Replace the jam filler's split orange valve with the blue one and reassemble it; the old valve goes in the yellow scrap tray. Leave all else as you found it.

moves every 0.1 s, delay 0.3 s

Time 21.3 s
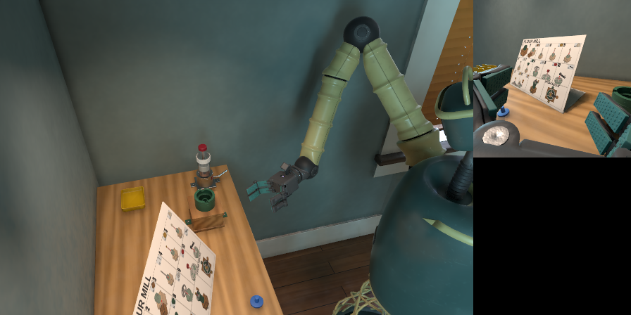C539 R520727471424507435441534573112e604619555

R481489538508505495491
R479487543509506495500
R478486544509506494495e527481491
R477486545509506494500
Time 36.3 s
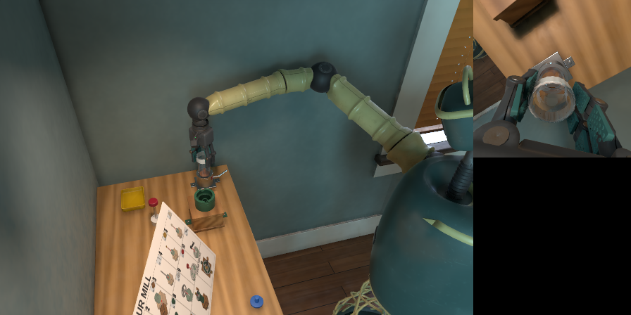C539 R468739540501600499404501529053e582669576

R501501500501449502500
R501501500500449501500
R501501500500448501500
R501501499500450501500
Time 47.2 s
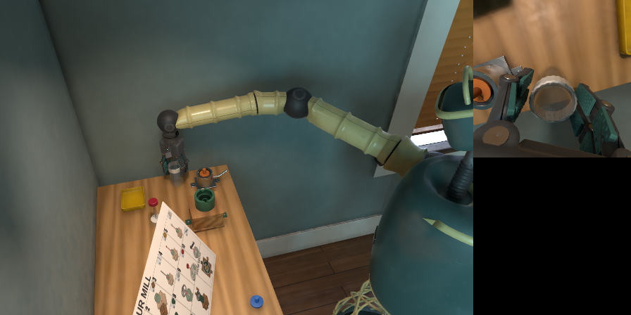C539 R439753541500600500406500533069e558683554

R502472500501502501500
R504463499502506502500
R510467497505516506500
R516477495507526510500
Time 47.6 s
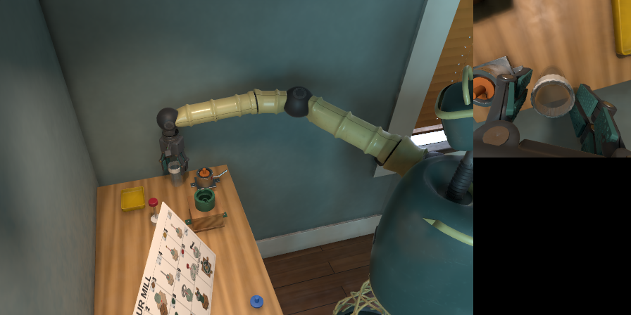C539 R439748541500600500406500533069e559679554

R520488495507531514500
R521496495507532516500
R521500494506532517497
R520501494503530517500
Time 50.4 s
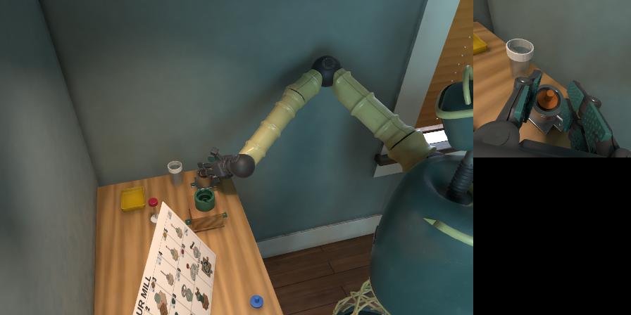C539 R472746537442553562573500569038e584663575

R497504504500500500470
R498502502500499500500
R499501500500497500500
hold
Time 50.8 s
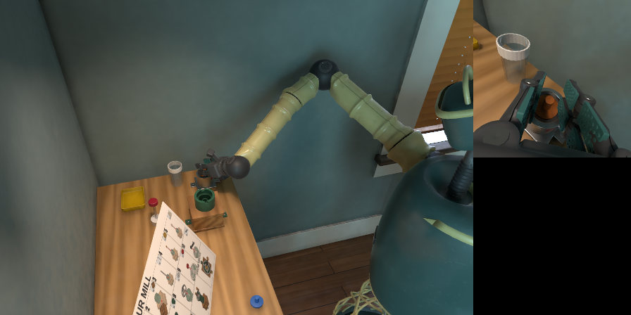C539 R468750541442553562573500568019e583666576

hold
R500492500
R499482499
R496467498500499500500
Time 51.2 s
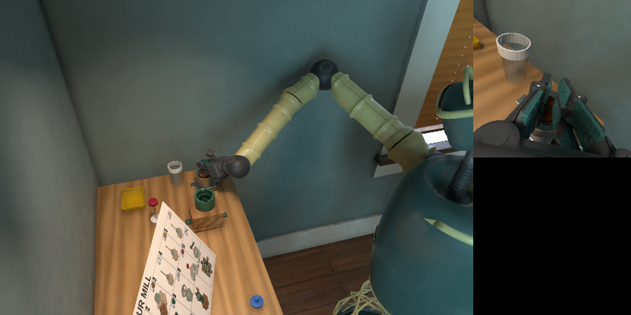C539 R468751541440553560571500570013e584666576

R491458496500497500500
R481460492500495500500
R471468488500492500500
R461482484500489500500
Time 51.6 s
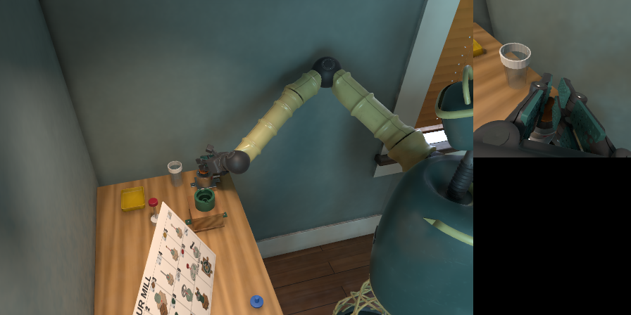C539 R466738540439553559570500572013e587660576

R455494482500487500500
R453505481501487501500
R453511482500487501500
R454515481500486501500
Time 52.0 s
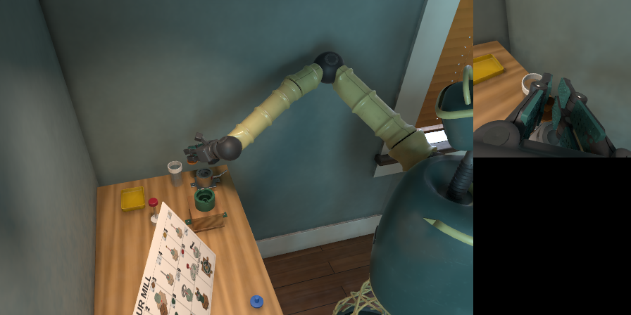C539 R450729534432554549558500581013e582658571

R455517481500486501500
R455518482500486501500
R455519482500487501500
R457519482500487501500
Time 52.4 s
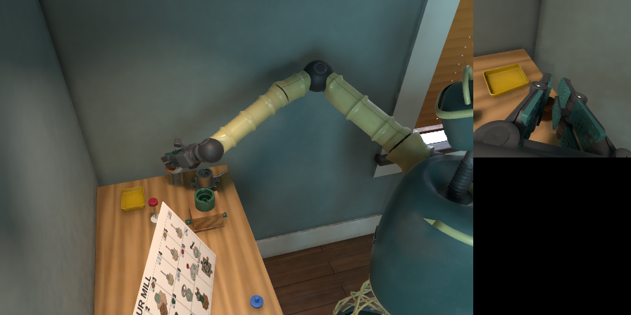C539 R429735526423553535542500591013e571665564

R459519483500488501500
R461521485500489501500
R466522486500490500500
R475519489500492500500
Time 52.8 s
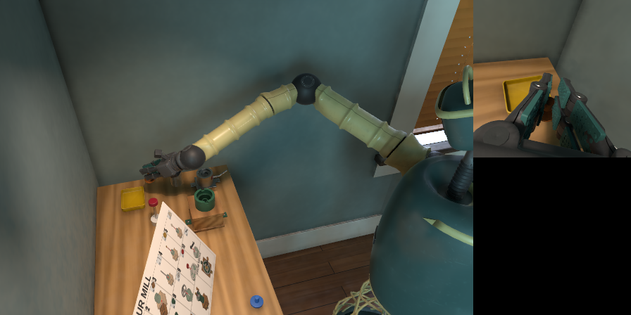C539 R409743519418553520524500597013e561675555

R486513494500495501500
R495508498
hold
hold
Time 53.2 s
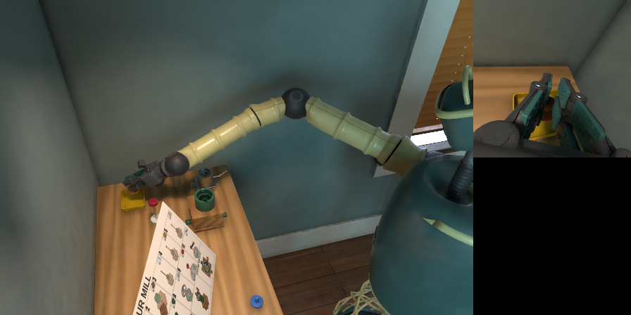C539 R398750514416553511513500599013e554683548

R500500499
R500501500
R501506500
R501512501
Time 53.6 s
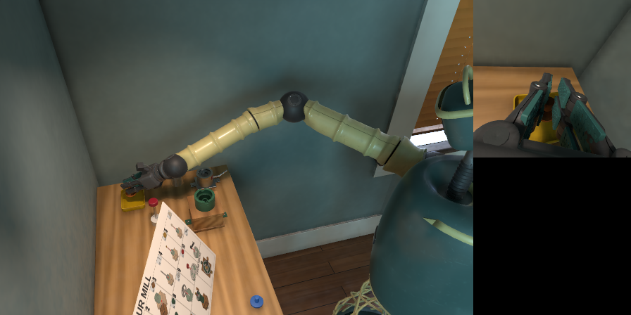C539 R398751514416553510512500599013e553683548

R501517501
R502520501
R502516501
R501508501
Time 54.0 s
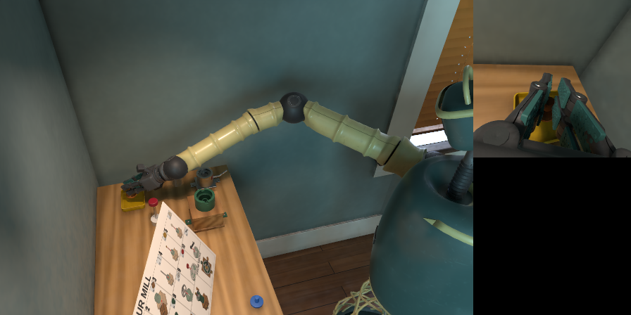C539 R398755514416553510512500599013e553686548

R500503500
hold
hold
R500501499500500500515
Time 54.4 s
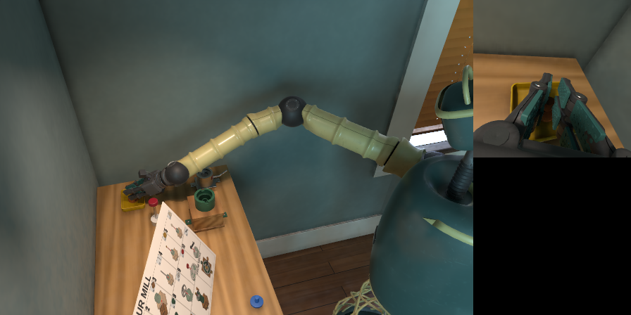C539 R398760515416553510512500599013e553689549

R500500499
R500499500
R500496500
R501491500
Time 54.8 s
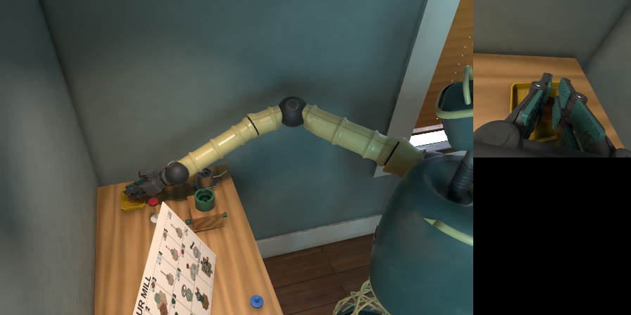C539 R398761515416553510512500599025e553689549

R502484500
R509472501
R518461502
R529458503
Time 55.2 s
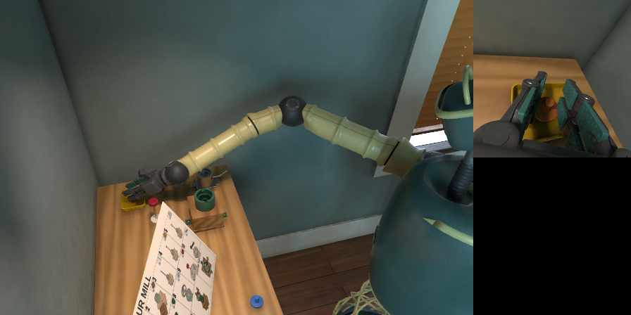C539 R399757515416553510512500599028e553687549

R537460502500499499500
R541463500500499498500
R543465497501499497503
R545470491501499496500
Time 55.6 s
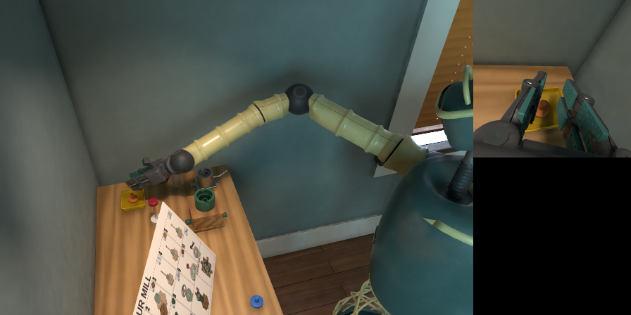C539 R410740516416553510512500599028e563673558

R546476486502499495500
R547483480502498493500
R547489474502497491504
R546495470503497490500
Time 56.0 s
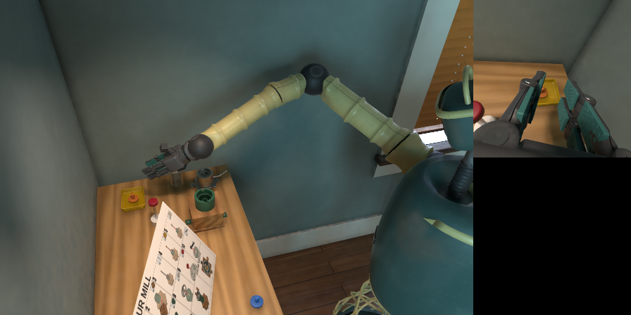C539 R430727512418556510511498599031e576659565

R544501466503497490500
R542505463503496489500
R542507462503496488505
R541509462503496488500
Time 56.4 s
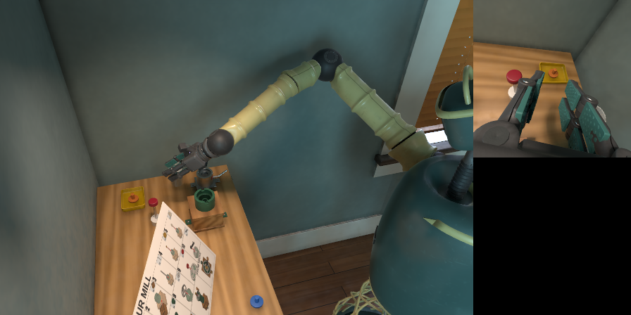C539 R448724502424564509506493600035e583647564

R541510461503495489503
R541509461503495489500
R542509461502495488500
R541509461502495488500
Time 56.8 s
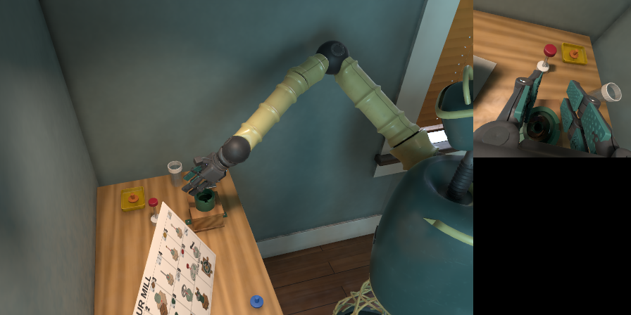C539 R466727486435575508499488599043e584639559

R541509461502495488505
R541510461502495489500
R541509460501495489503e491497484
R541509461501494489500
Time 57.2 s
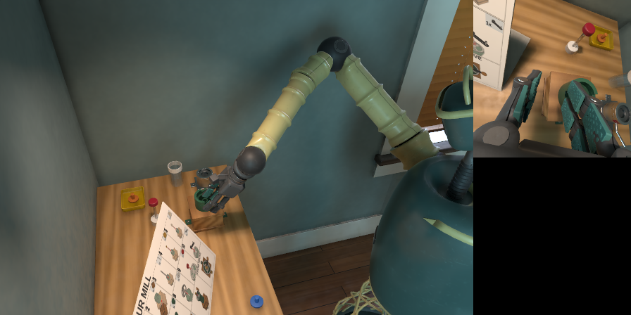C539 R487731467449586506488485598048e582634551

R541509462501494489500
R542509461501494488500
R542509460501494488505
R541509461500494489500
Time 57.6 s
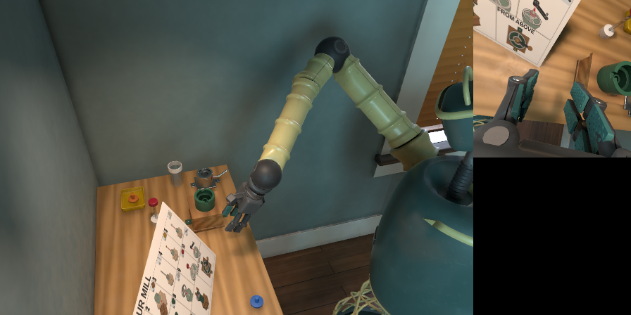C539 R502735452460592505479486597052e578632544

R541509461500494489503
R540510460500494489500
R536511460500494489500
R528514459499494489500
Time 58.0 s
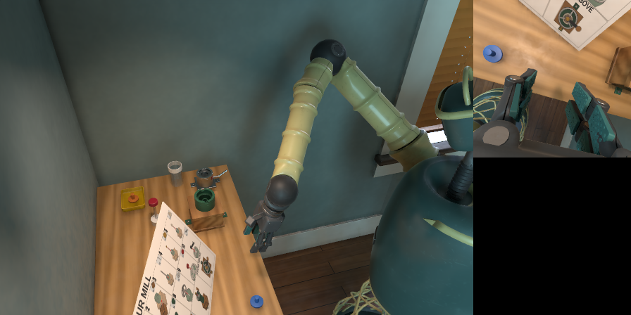C539 R520738436475597503468489594059e573631534

R516517458499494489504
R498520463499495490500
R481520470499496493500
R469518479499498496500
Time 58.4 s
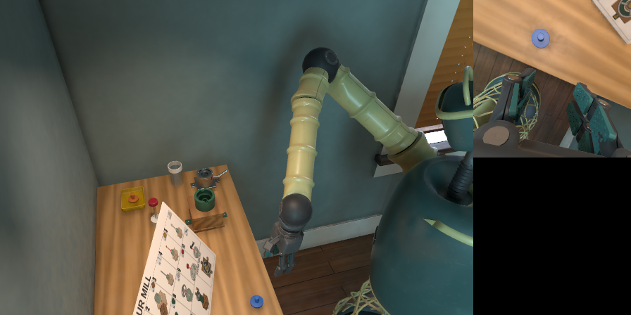C539 R534743418490599502459494591063e562636522

R465515487499499498500
R470511493
R478507497
R489503499
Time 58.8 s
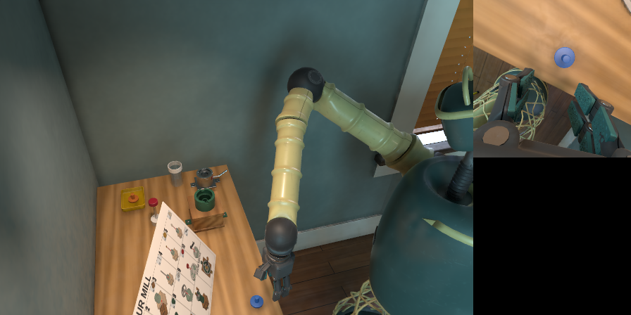C539 R523752406500600501454499589064e552648513

R497501499
hold
hold
R500506500500500500491
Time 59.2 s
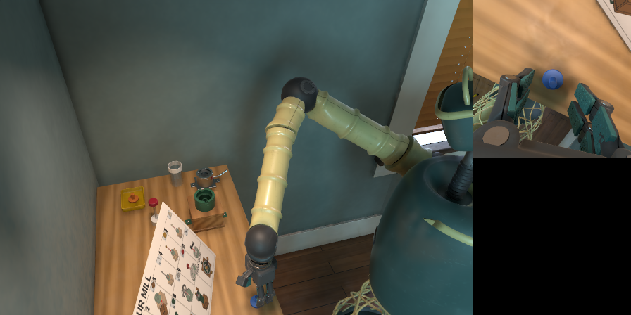C539 R517754406500600500454500589064e550650511

R500514501500500500468
R499520501
R499522500500500500480
R500517500
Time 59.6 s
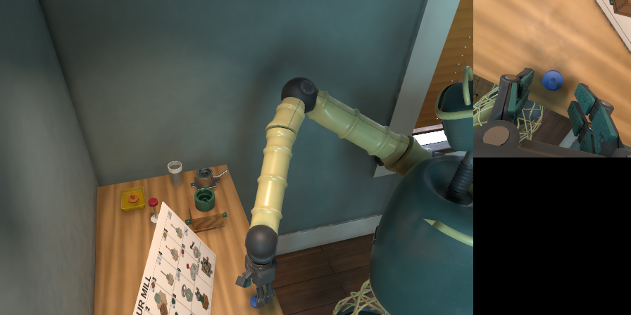C539 R517757405500600500454500589050e549652511

R500509500500500500470
R500503500500498500500
R500501500500497500500
hold
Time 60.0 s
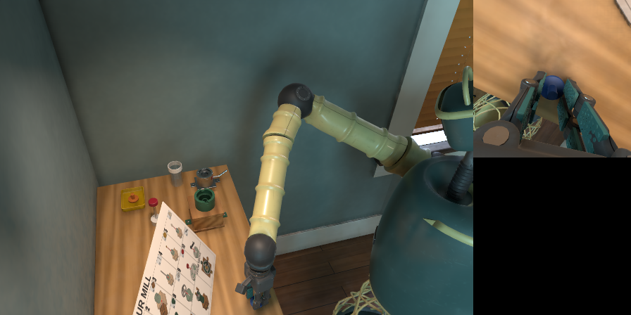C539 R517764406500600500454500589018e548655510

hold
R501493500
R503484501
R511477506
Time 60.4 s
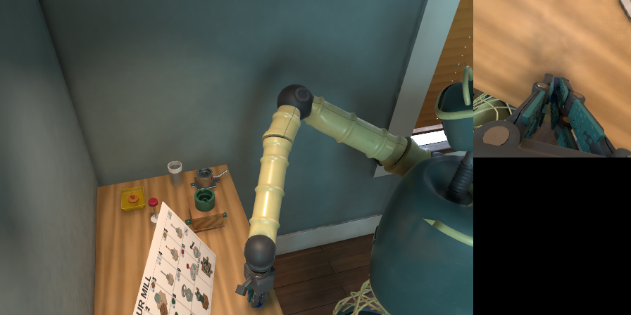C539 R517765406500600500451500587008e547656510

R518474514500502500500
R519478528500505500500
R514484540500507499500
R503489547500508499500
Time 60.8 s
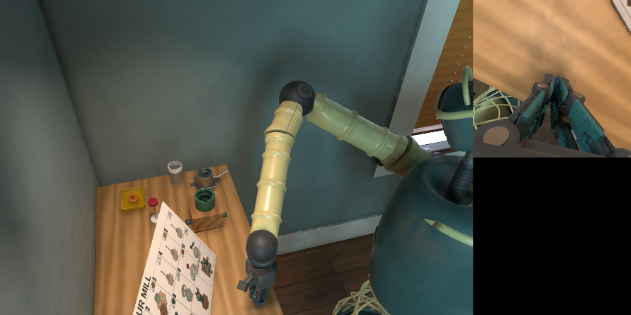C539 R521756409499600500452500588008e552650514

R493491550500508499500
R488493551500508499500
R484494551501509500500e519503539
R482495551501509500500e519504536
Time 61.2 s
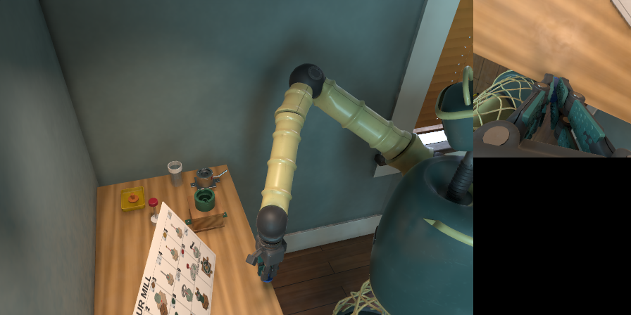C539 R524750425500600500461500592008e561645532

R482496550501508500500
R482495549501508500500
R482495549500509500500
R482495549500509500500
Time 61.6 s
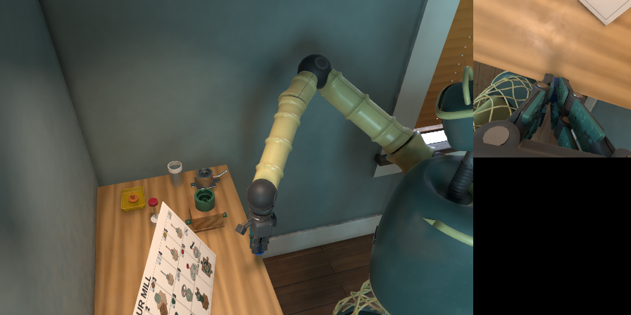C539 R517748448500600500473500596008e570647549

R482495550501509500500
R482494549501508500500
R481494549501508501500
R481495550501509501500
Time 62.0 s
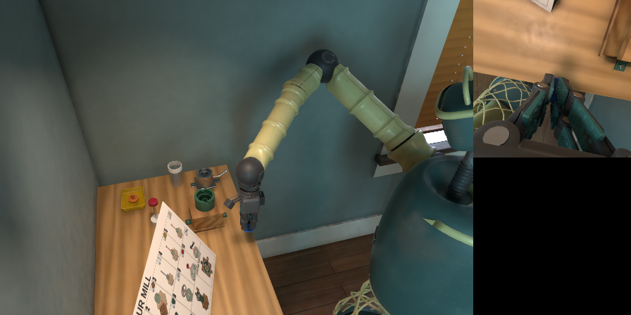C539 R508746472500600499488501599008e579648561

R482495550501508500500
R482495549500508500500
R482494548500509500500
R482495549501509500500
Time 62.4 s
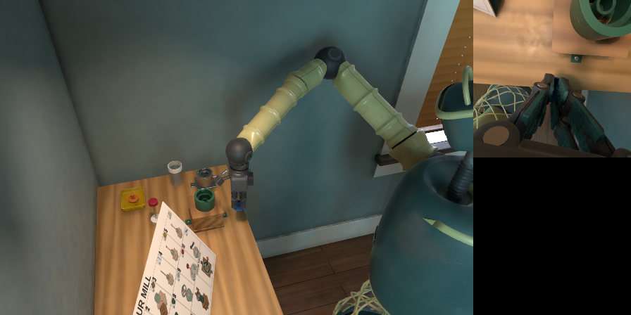C539 R500743494500600500501500600008e587650570

R481495548501508500500
R479496546501508501500
R478497544501508501500
R475499541501507500500
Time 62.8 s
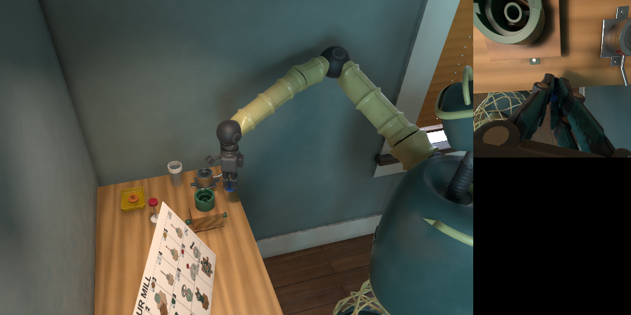C539 R493742513501600500513500599008e592653576

R471501536501506500500e490513500
R467503529501505500500e484514495
R466507521501504501500
R471513512
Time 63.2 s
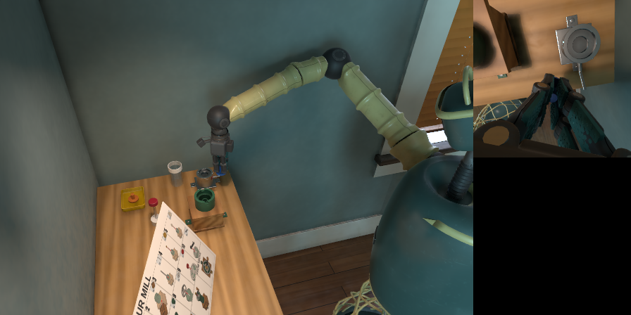C539 R481741535501600500525500597008e590657577

R479519504501501501500
R489518501
R497514499
R500506498
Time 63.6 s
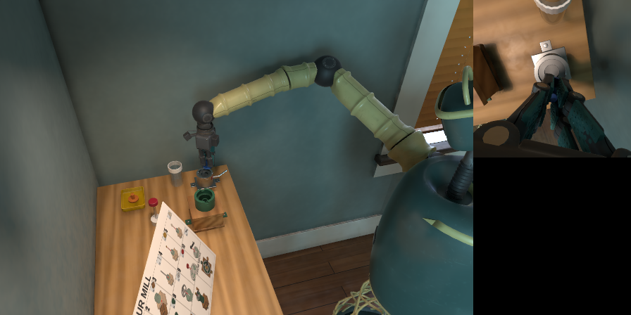C539 R469746542501600500529500596008e582663573

R500502498
hold
hold
hold
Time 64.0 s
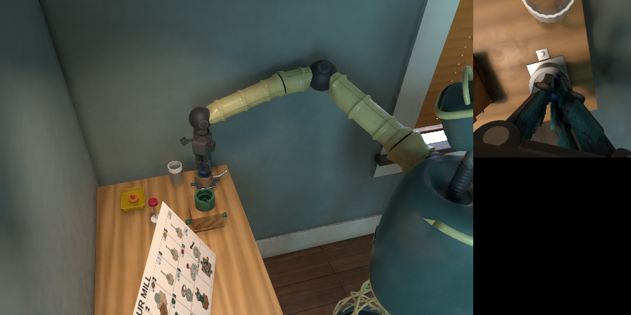C539 R468750541500600501529500596008e581665573

R501501499
R501503498
R501505497
R501505497
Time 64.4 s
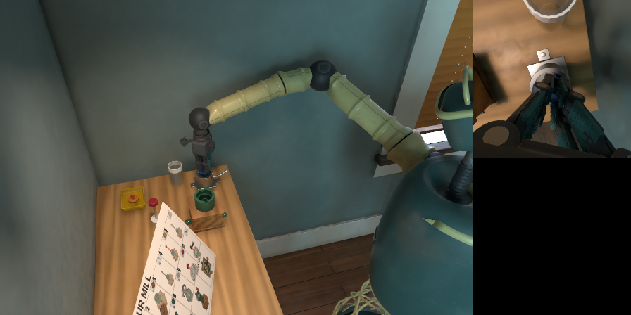C539 R468751541500600500529500596008e581665573

R501504498
R501504500
R500505500
R500506500
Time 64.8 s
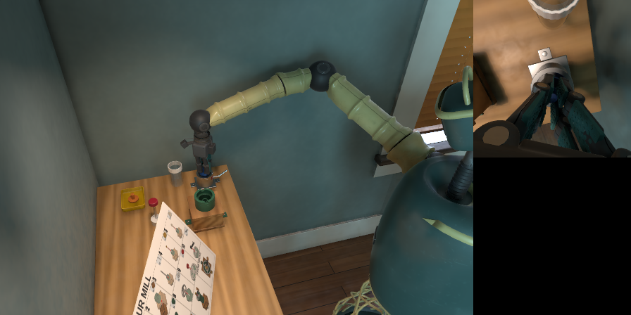C539 R468752540500600500529500596008e580666573

R500503500
hold
hold
R500500500500500500515
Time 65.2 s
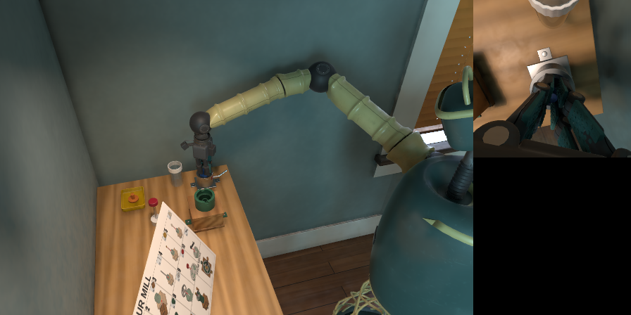C539 R468754540500600500529500596008e580667573

hold
R500499500
R500498499
R500493499
R499486499500499500504
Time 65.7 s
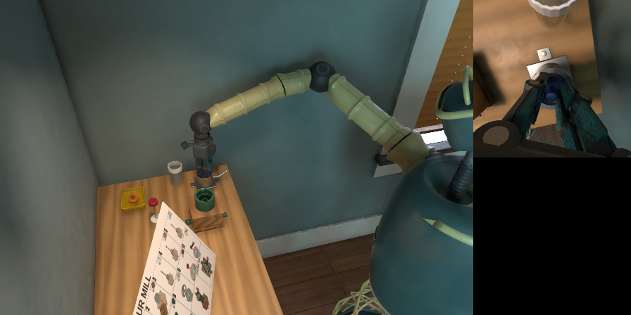C539 R468754541500600500529500596023e580667573

R496476499500493500500
R490471499500485500512
R482474500500474500500
R475482500500464500513
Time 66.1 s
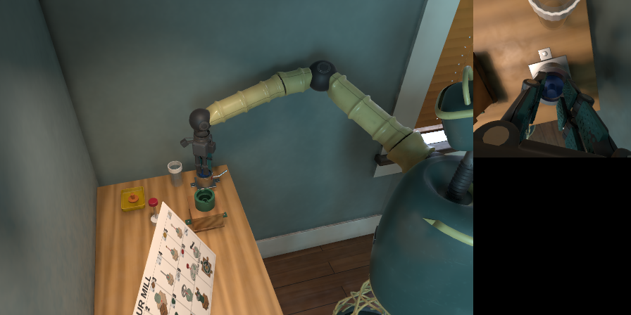C539 R468748540500600500525500597027e581665573

R471489500501459500500
R470492500501457500514
R471494499501457500500
R471496499501457500513
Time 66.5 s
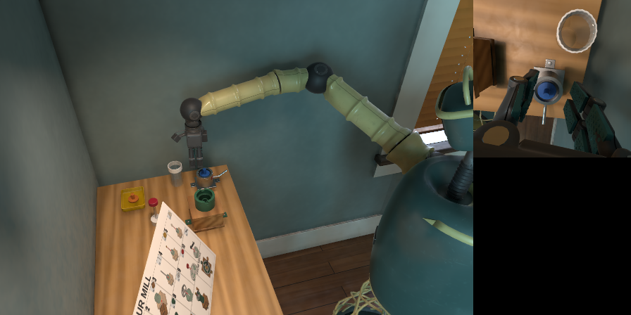C539 R457739541500600500475500597051e574667567

R471500500501458500500
R473503500501461500505
R480506499500470501500
R487506499500481501500
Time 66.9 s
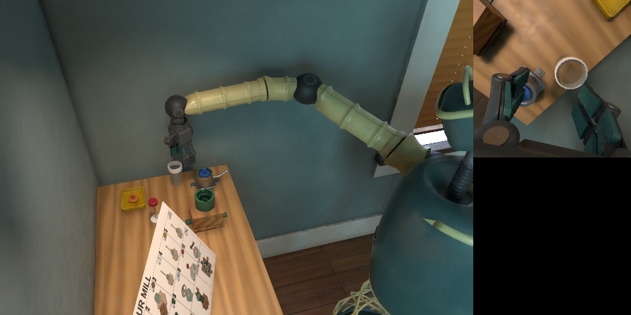C539 R443737541501600500417501555079e563674558

R495504501501491501500
hold
R500500499
hold
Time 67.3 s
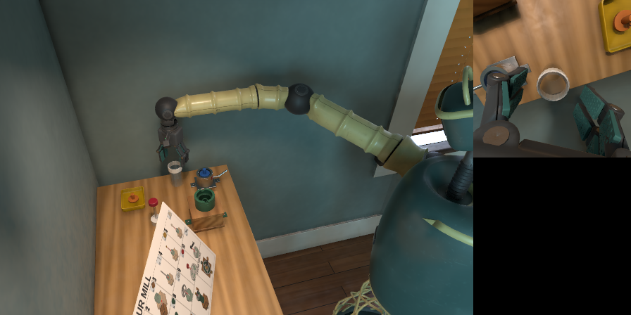C539 R438740541500600500406500533080e558679553

R500501499
R500508500
R500516501500500500493
R500524500
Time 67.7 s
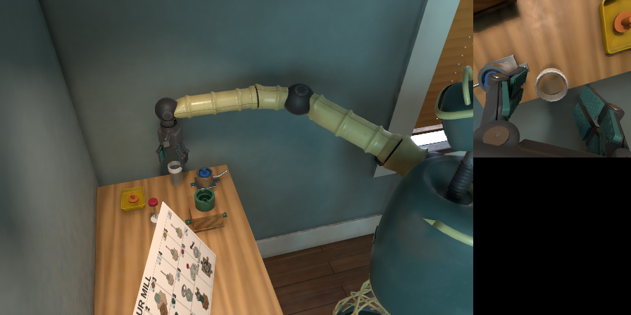C539 R438740541500600500406500533080e558679553

R500527500500500500493
R500521500
R500512500500500500460
R500505499500498500460
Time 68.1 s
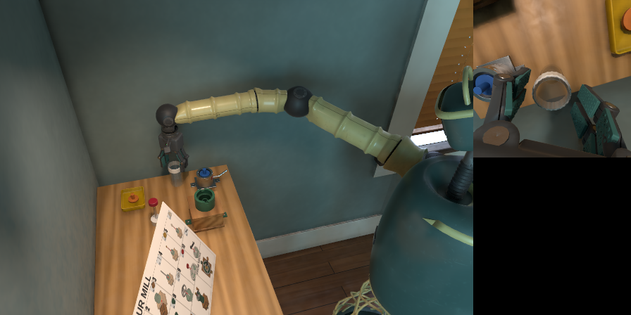C539 R438749541500600500406500533073e558683554

R500501499500497500460
R500500500500498500490
R500500500500499500490
R500500500500500500490
